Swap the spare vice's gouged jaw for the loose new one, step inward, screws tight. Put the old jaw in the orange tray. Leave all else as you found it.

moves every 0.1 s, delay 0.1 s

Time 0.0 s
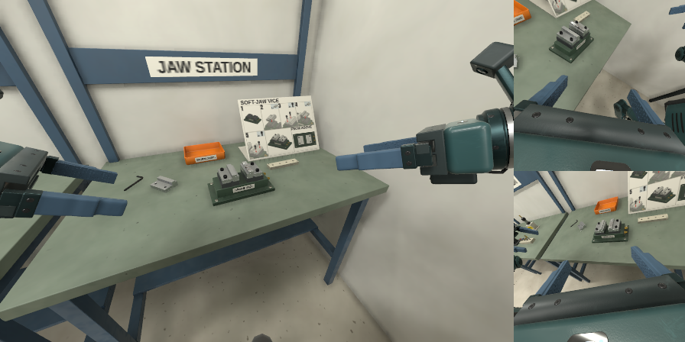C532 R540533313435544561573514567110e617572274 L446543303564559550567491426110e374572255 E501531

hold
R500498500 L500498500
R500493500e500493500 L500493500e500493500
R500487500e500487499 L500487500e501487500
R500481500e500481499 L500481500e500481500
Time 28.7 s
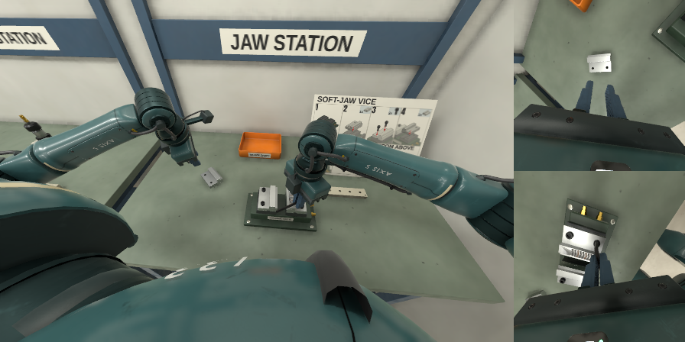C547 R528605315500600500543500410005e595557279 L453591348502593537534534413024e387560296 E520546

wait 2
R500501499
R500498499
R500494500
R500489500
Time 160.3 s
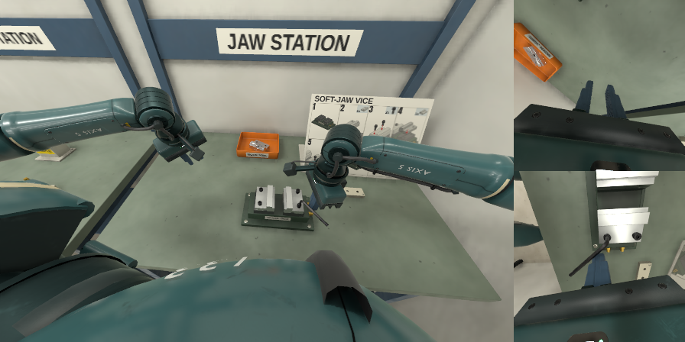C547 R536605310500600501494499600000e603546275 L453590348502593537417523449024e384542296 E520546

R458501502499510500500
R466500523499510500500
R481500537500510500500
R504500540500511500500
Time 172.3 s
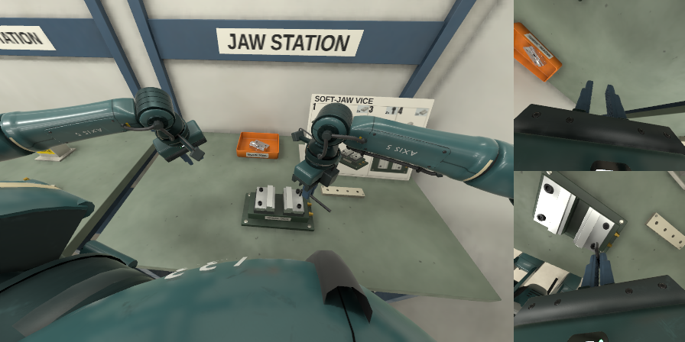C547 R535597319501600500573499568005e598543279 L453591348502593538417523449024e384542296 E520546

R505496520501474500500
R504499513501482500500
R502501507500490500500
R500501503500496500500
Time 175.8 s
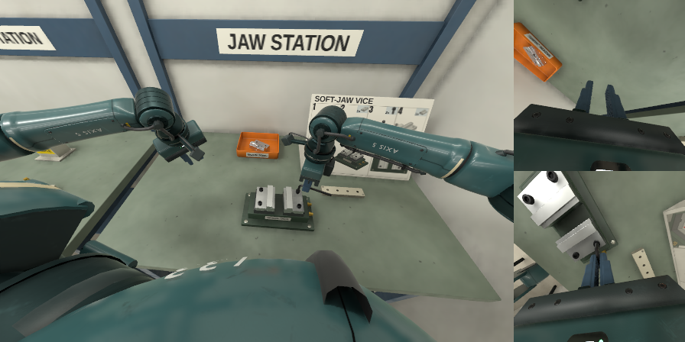C547 R537604328501600501540499592005e596546280 L453591348502593538417523449024e384542296 E520546

R500502500500500499513
hold
hold
R500499500
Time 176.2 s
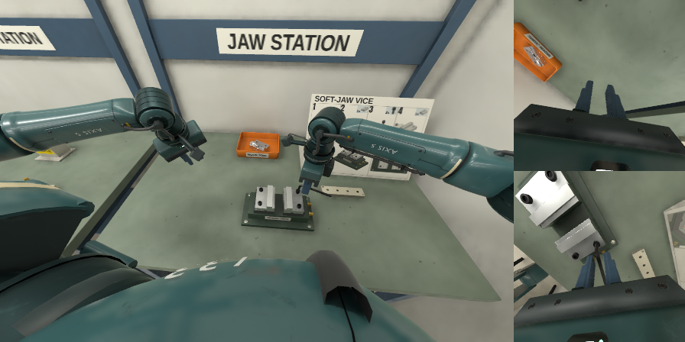C547 R537604328501600501540499592018e595546280 L453591348502593537417523449024e384542296 E520546

hold
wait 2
R501492500
R502484500
R505484501
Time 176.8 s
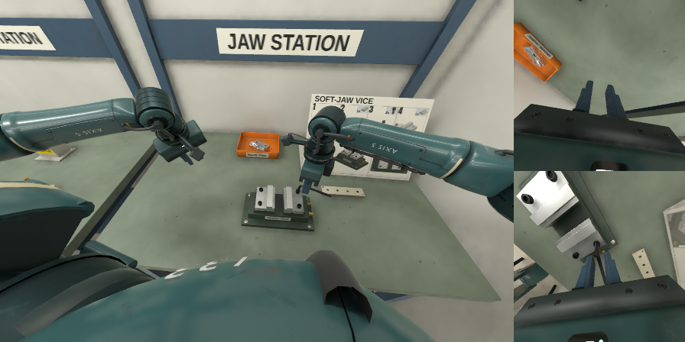C547 R537603328501600501540499592018e595545280 L453591348502593537417523449024e384542296 E520546

R509488502500500501500
R512495508
R514501513499499501482
R510508512
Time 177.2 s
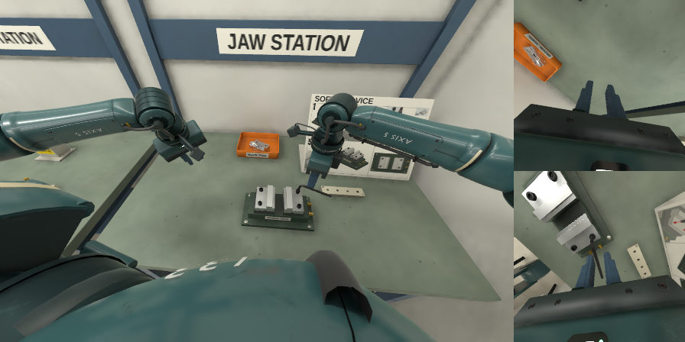C547 R541598331500600501540499592018e597543280 L453591348502593538417523449024e384542296 E520546

R505513507500500500500
R502516502
R500515498500501500500
R498510488500504500500
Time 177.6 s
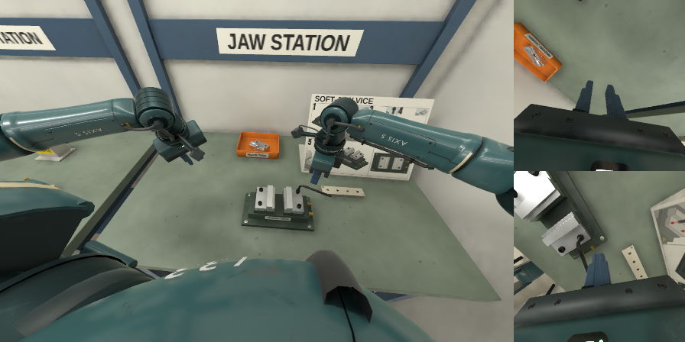C547 R543603333500600500540500592000e597546280 L453591348502593537417523449024e384542296 E520546

R493505476500508500500
R480502471500510500500
R467501473500511500500
R460500490500510500500
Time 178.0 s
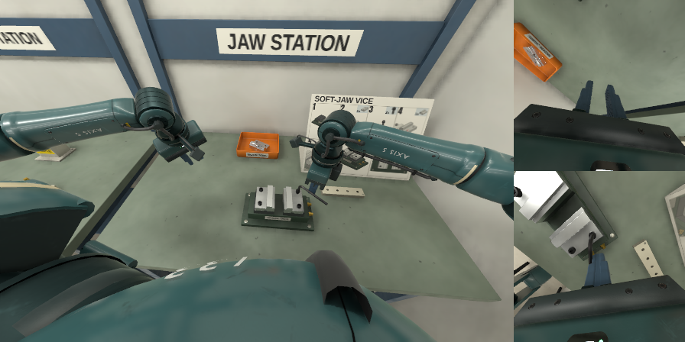C547 R539605325500600500549500587000e599547278 L453591348502593538417523449024e384542296 E520546

R459500509499510500500
R472500528499510500500
R488500539500510500500
R510500539501510500500
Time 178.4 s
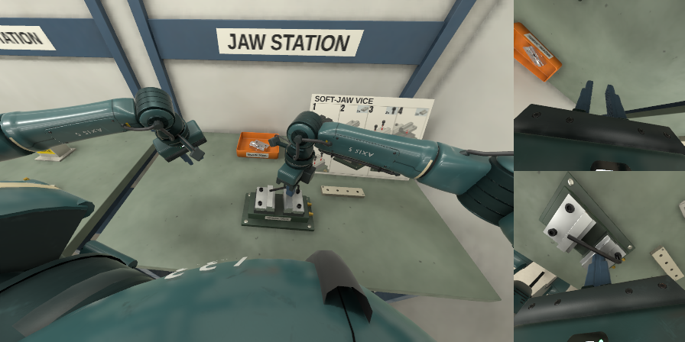C547 R523605329500600499563500578000e583548286 L453591348502593537417523449024e384542296 E520546

R528500531501510500500
R540500513501511500500
R542500492501510500500
R531500472500510500500
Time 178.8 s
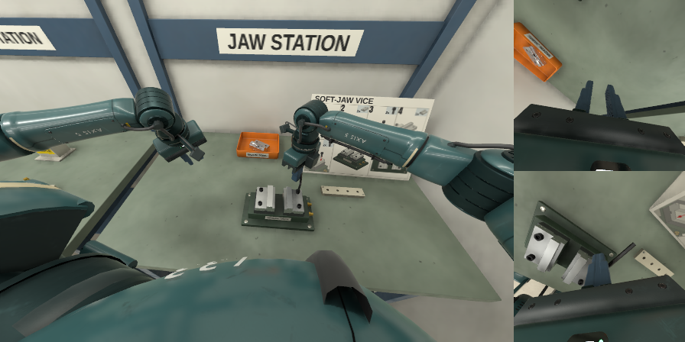C547 R533605339500600500573500568000e586548285 L453591348502593537417523449024e384542296 E520546

R513500461500510501500
R490500461500510500500
R472500469499510500500
R461501488499510500500
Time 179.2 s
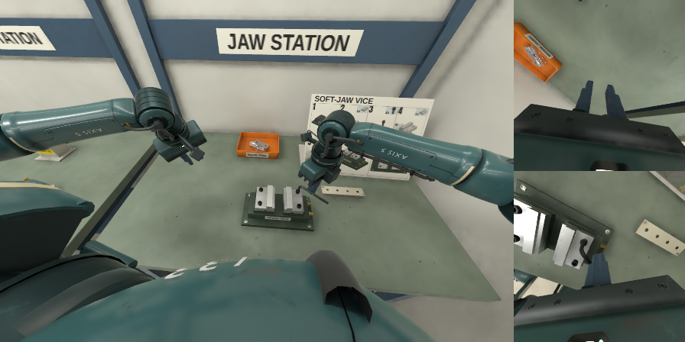C547 R539605325500600501583500556000e599548278 L453591348502593537417523449024e384542296 E520546

R459501507499510500500
R469500526499511500500
R485500539500511500500
R508500540501510500500
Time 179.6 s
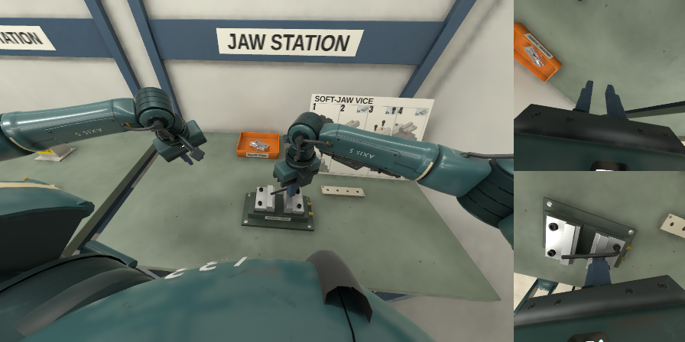C547 R523606329500600499592500540000e583549286 L453591348502593537417523449024e384542296 E520546

R527500532501510500500
R540500514501510501500
R542500494501510500500
R532500474500510500500
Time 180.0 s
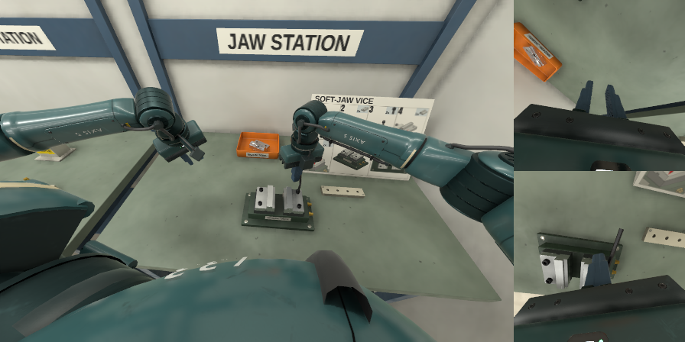C547 R535606339500600500597500526000e590548283 L453591348502593537417523449024e384542296 E520546

R515500461500510500500
R493500460500510500500
R474501466499510500500
R461501485499510500500
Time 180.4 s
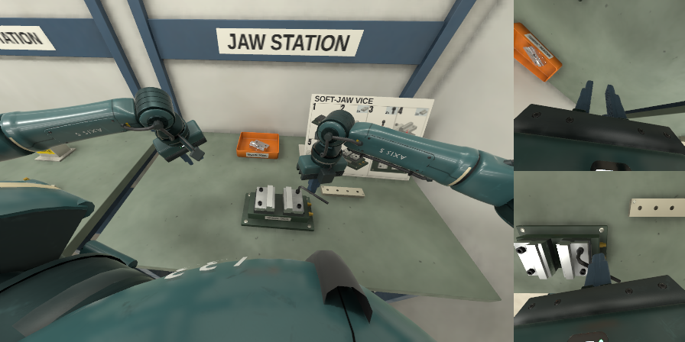C547 R538606324500600501599500511000e598550278 L453591348502593537417523449024e384542296 E520546

R457501505499511500500
R467500526499511500500
R485500538500510500500
R508500539501510500500
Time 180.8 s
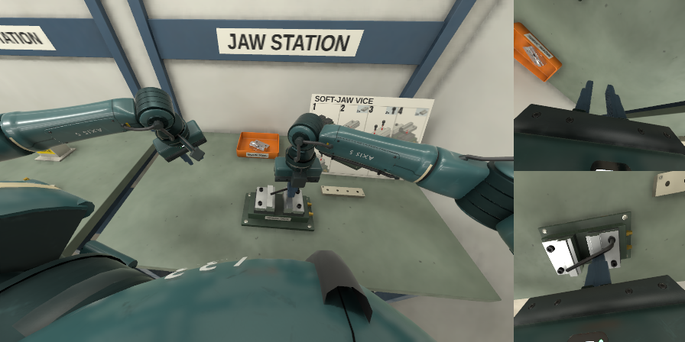C547 R523606329500600499600500495000e584550286 L453591348502593537417523449024e384542296 E520546

R526500533501510500500
R539500516501510500500
R542500495500510500500
R533500475500510500500
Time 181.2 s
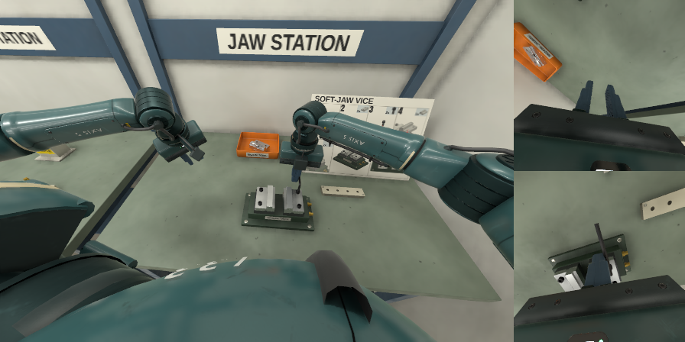C547 R535606339500600500598500479000e589549283 L453591348502593537417523449024e384542296 E520546

R516500462500510500500
R494501460500510500500
R475501466500510500500
R462500484499510500500
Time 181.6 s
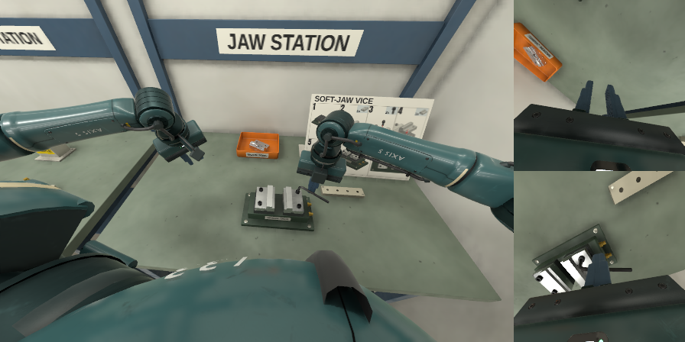C547 R538606324500600501594500465000e598551278 L453591348502593537417523449024e384542296 E520546

R458500504499510500500
R468501525499510500500
R482501538500510500500
R504500544500510500500
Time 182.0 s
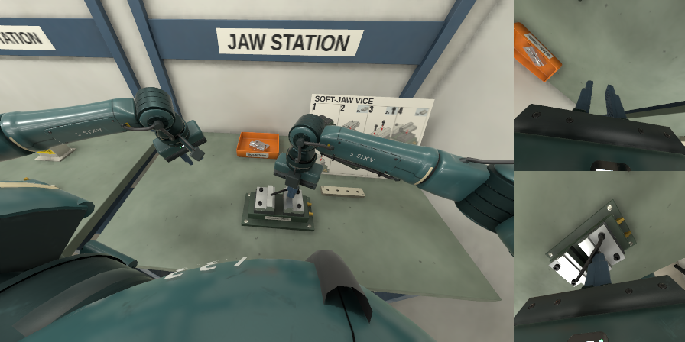C547 R524606326500600500588500452000e587551284 L453591348502593537417523449024e384542296 E520546

R522499541501510500500
R531499526501508500500
R532500509501506500500
R532500500501505500500
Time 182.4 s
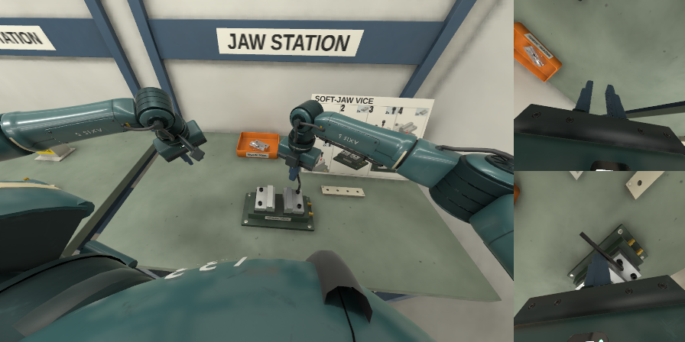C547 R530606341500600499580499440000e582550286 L453591348502593537417523449024e384542296 E520546

R530500497500505500500
R524500489500505500500
R519500480500505500500
R517500476500505500500
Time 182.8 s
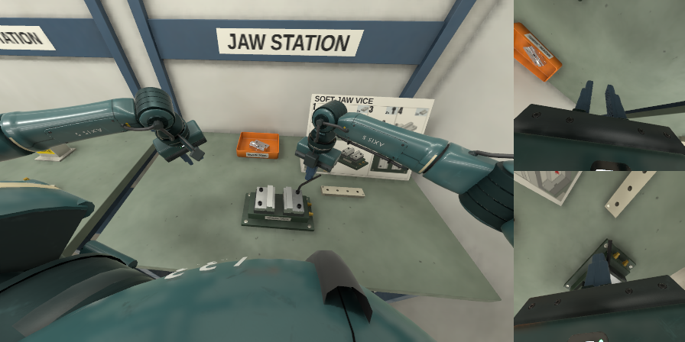C547 R543606340500600500575500434000e592550282 L453591348502593537417523449024e384542296 E520546

R514500473500506500500
R505501464499508500500
R494501456499509500500
R481500458499510500500
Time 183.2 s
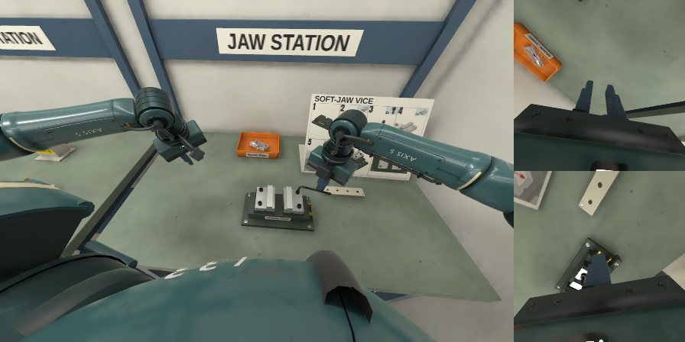C547 R548606327500600501569500427000e603551275 L453591348502593537417523449024e384542296 E520546

R471500467499510500500e496501503
R465501478499510500500e486500511
R464501487499509500500
R463501494499505501500
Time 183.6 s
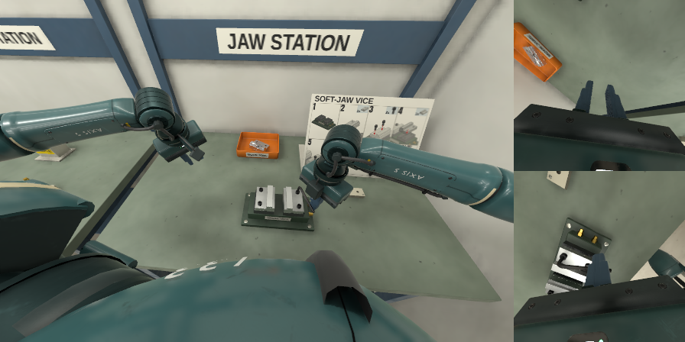C547 R537606313501600501555501416000e601552276 L453591348502593537417523449024e384542296 E520546

R465501498
R474501498
hold
hold
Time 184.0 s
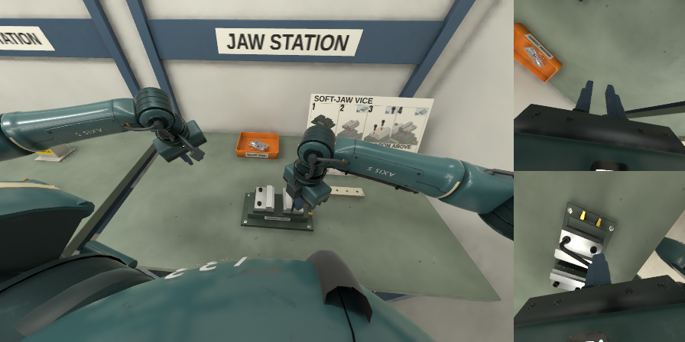C547 R528606314502600501551500414000e595552279 L453591348502593537417522449024e383542296 E520546

hold
R478501499
R470501504
R469501507
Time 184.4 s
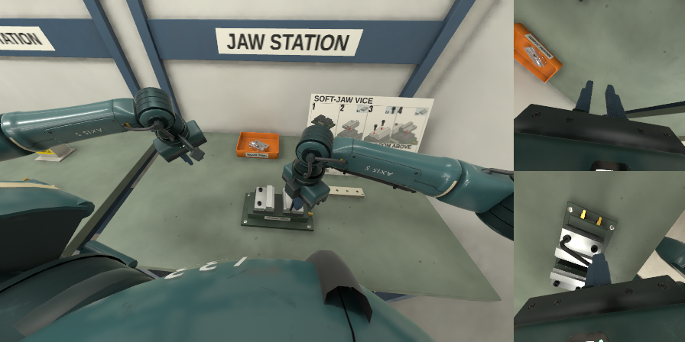C547 R527606314502600501551500414000e593552280 L453591348502593537417522449024e383542296 E520546

R471501507
R476501504
R480501501
hold
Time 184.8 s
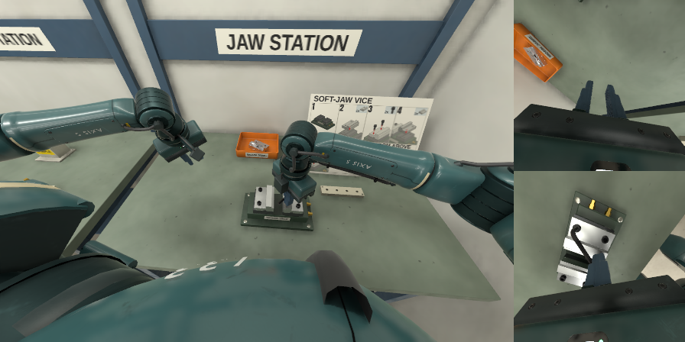C547 R522606318503600500551498414000e587552284 L453590348502593538417522449024e383542296 E520546

hold
R485500498
R489500496
R494498493
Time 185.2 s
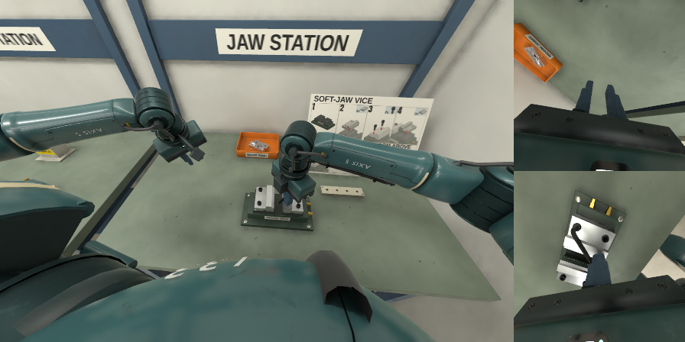C547 R522606317503600500551499414000e587552284 L453590348502593538417522449024e383542296 E520546

R499495491
R504490493
R508486498500498501520
R508487507500495500500
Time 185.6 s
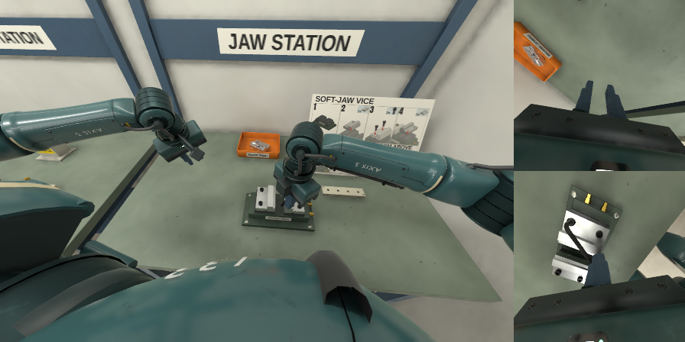C547 R523604314501600500552500415000e592552282 L453591348502593537417523449024e384542296 E520546

R507491517501492498500
R508496523502489497500
R508499525502487497500
R507501521502489498500
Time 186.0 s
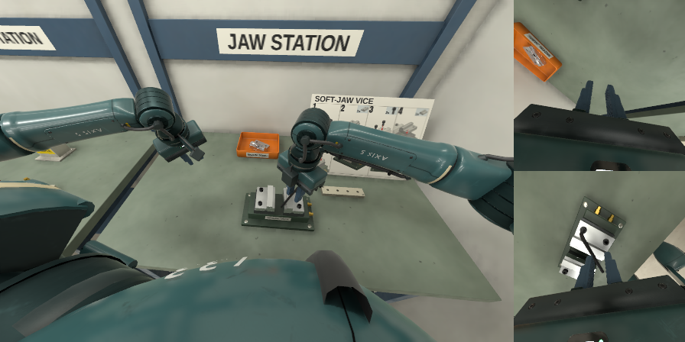C547 R527600321503600502564500423020e591548283 L453591348502593537417523449024e384542296 E520546

R505500515502493499500
R502500507501497499500
R500500502
R500500500
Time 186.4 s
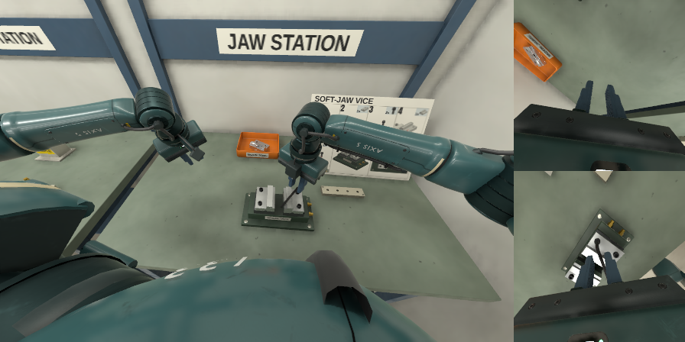C547 R528600327504600504570500429020e590547283 L453591348502593537417523449024e384542296 E520546

hold
hold
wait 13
R500502500500496500500
R500505499500493500500
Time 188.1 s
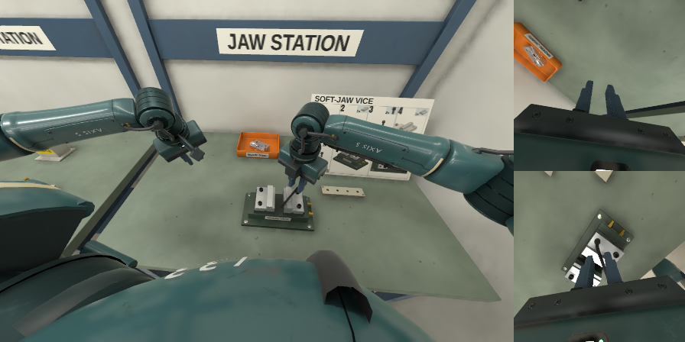C547 R528601327504600504572500430020e590547283 L453591348502593537417523449024e384542296 E520546

R501508499500493500500
R501510499500494500500
R501509499
R500507500
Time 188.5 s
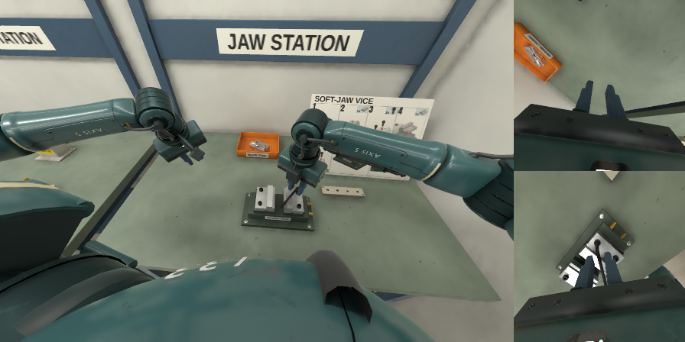C547 R528604326504600505577500437020e590549283 L453591348502593537417523449024e384542296 E520546

hold
R500501500
R500500500500500500480
hold
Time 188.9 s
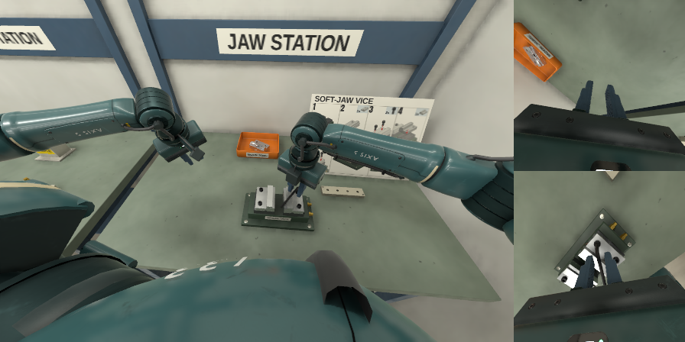C547 R528605326504600505577500437020e590550283 L453591348502593537417523449024e384542296 E520546

hold
hold
hold
hold
hold
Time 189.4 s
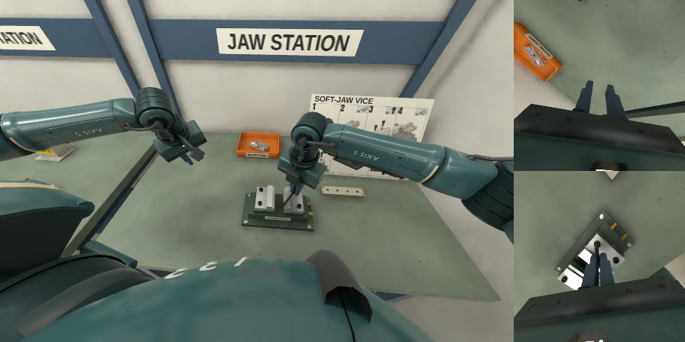C547 R528605326504600505577500436005e590550283 L453591348502593537417523449024e384542296 E520546

hold
R500500500499500501500
R500500501497503503500
R501499501496504503500
R501498501497503502500
R501497501499502501500
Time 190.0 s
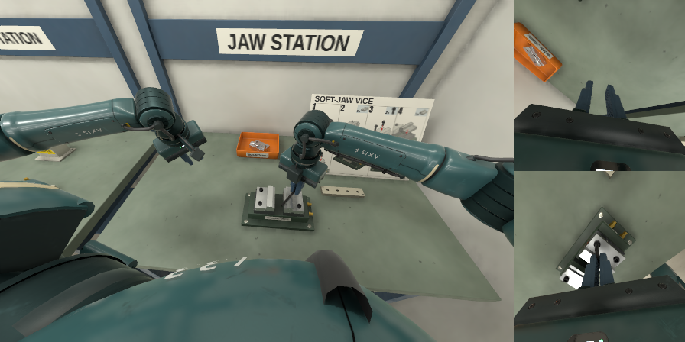C547 R529605326500600500575500433005e590550283 L453591348502593537417523449024e384542296 E520546

R501495501
R501496501500501500500
hold
hold
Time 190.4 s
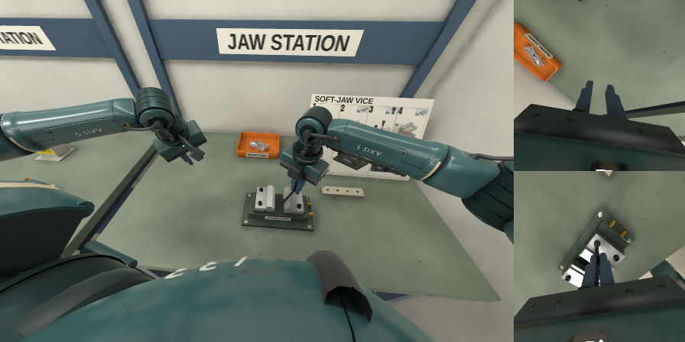C547 R529603327500600500573500432005e591550283 L453591348502593537417523449024e384542296 E520546

hold
R499498500 L503500498499497498506
R500497500 L508499497497494495500
R500492500 L514497494495489490500
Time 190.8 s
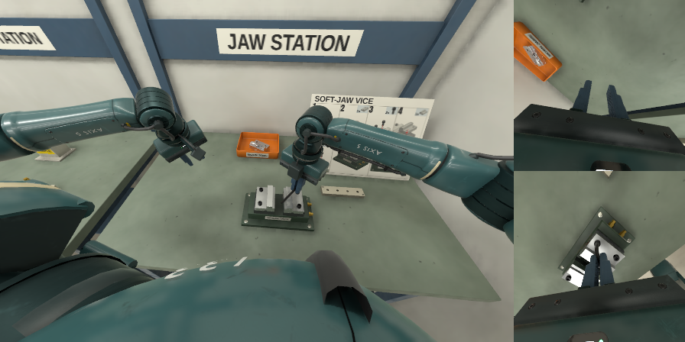C547 R529603327500600500573500432005e591550283 L454591347503593536419524446030e384542296 E520546

R500487500500500501500 L519496491493483486500
R499482500503500503500 L524495489490479483500
R498480500506501506500 L528495488488477481500
R496482501509502511500 L529494487487475482500
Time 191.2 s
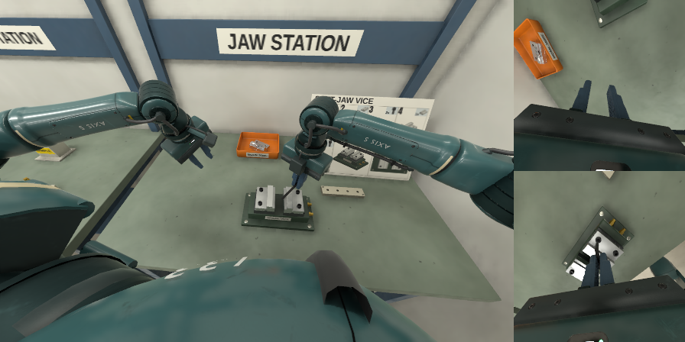C547 R529597327497600503573504432005e592547282 L463589343515595527443531424030e386542299 E520546

R494485501512502515500 L530494486485475483500
R494489502514502517500 L529494486484475483500
R493491502515502519500 L529493486482475484500
R493492501516502520500 L529493486481475485500
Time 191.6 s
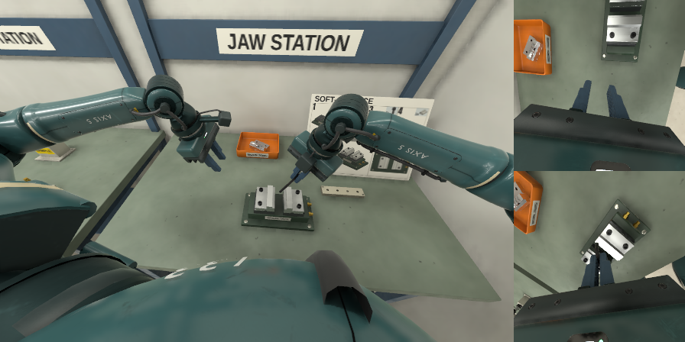C547 R526591328475594521567533433005e601549276 L476586338532594515483521404030e389543302 E520546

R494491500516502520500 L529493487480476486500
R494491500514502518500 L529493487479476487500
R495492501512502515500 L529493486477477488500e509501509
R497495501508501511500 L528493486476477490500e509501509
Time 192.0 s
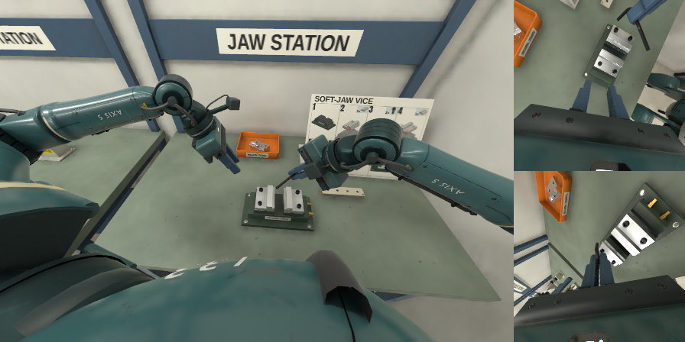C547 R523587328451577541551563442005e611558265 L489583332548588501520490403030e392545306 E520546

R498497500505500507500 L528492487476478491500e509502509
L529492486474479492500
L527492487474480493500
R500499500 L525493488476483494500
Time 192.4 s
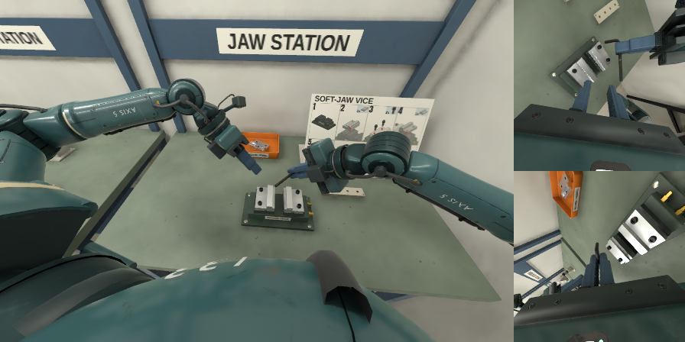C547 R522586328445570546545571446005e614562260 L501579326561578487545452425030e396546310 E520546

L521494490479486495500
L515495493485490497500
L509497496491494499500
L504499498496497499500
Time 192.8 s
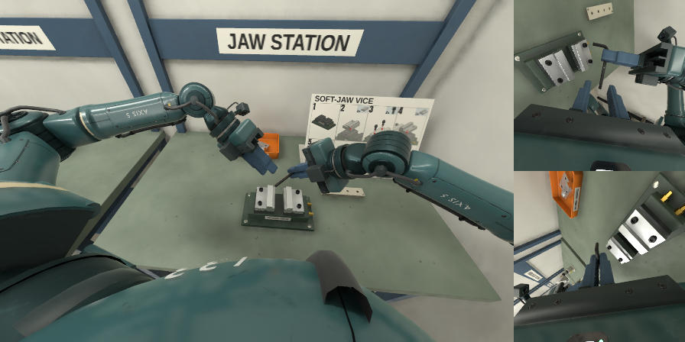C547 R522586328445570546545571446005e614562260 L509577322568570478554432451030e400548313 E520546

hold
L499500500500500500500
hold
L500500500
L503502500
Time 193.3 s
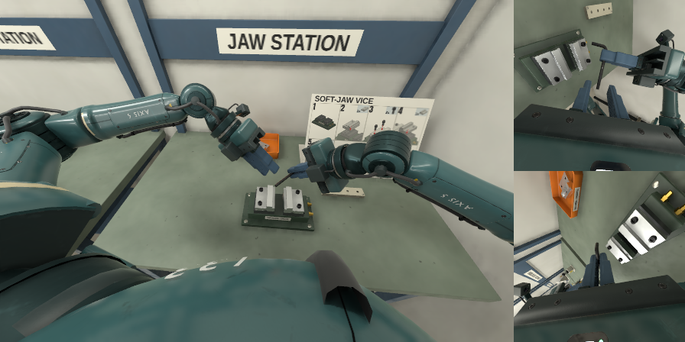C547 R522586328445570546545571446005e614562260 L510577322569569478554430453030e400548313 E520546

L507504500
L511507501
L513508501501499500500
L513509500501499499500
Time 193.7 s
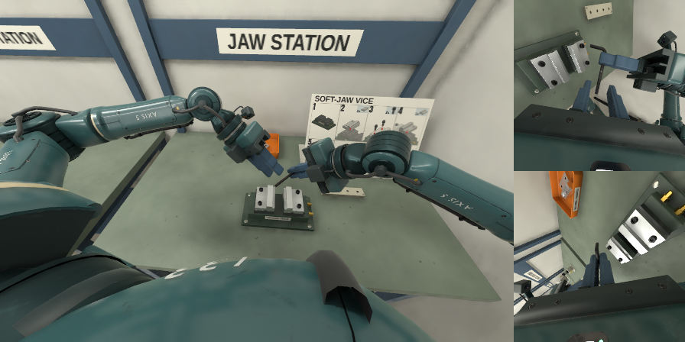C547 R522586328445570546545571446005e614562260 L514579322569569479555431453030e404549316 E520546

L511509498
L508507498
L506505499
hold
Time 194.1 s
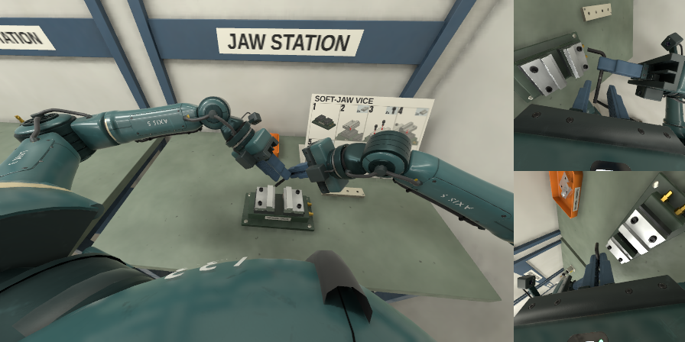C547 R522586328445570546545571446005e614562260 L518582322570568479554430453030e406551317 E520546

L500501500
L500500500500500500470
hold
hold
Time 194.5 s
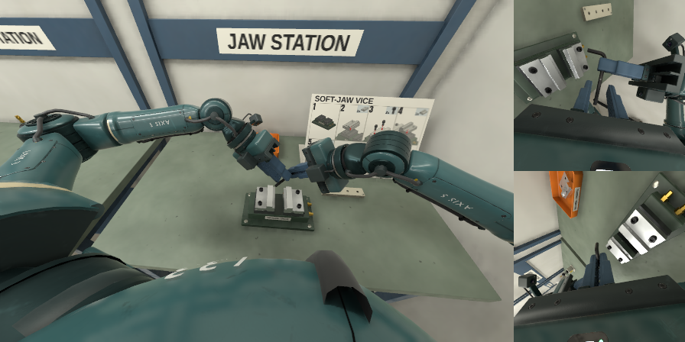C547 R522586328445570546545571446005e614562260 L518583322570569479554430453019e407551318 E520546

hold
hold
hold
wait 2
R500501500500501500519
